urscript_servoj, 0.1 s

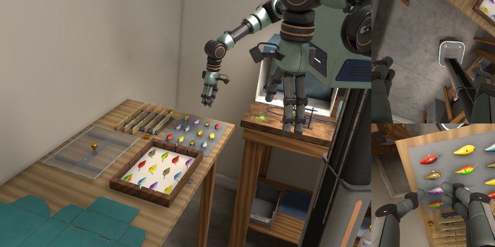R joints -36 76 111 63 -61 -32, 308 -464 123, 0 0 -100, 56 83 0, 26, tips 0 -22 146, 12 21 146, -12 21 146. L joints 11 117 140 -63 78 -46, 314 326 461, 0 0 -100, 0 -100 0, 126, tips 0 75 145, 12 -74 147, -12 -74 147. Torso joints 934. Base. Camera 588 967 763, -11 -88 -46, -99 9 7
servoj([-0.6304, 1.3271, 1.9422, 1.1062, -1.0710, -0.5597]) # right
rq_move(203) # right
set_thumb([0.000, -0.022, 0.146]) # right
set_index([0.012, 0.021, 0.146]) # right
set_middle([-0.012, 0.021, 0.146]) # right
servoj([0.1983, 2.0429, 2.4384, -1.1048, 1.3575, -0.8024]) # left
rq_move(0) # left
set_thumb([0.000, 0.075, 0.145]) # left
set_index([0.012, -0.074, 0.147]) # left
set_middle([-0.012, -0.074, 0.147]) # left
set_torso([0.934])
set_base([0.000, 0.000, 0.0000])

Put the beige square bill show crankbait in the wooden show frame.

servoj([-0.5913, 1.2544, 1.9258, 1.0697, -1.1235, -0.7388]) # right
set_index([0.012, 0.021, 0.147]) # right
set_middle([-0.012, 0.021, 0.147]) # right
servoj([0.2003, 2.0412, 2.4393, -1.1050, 1.3594, -0.8013]) # left
set_base([0.000, 0.000, -0.0001])
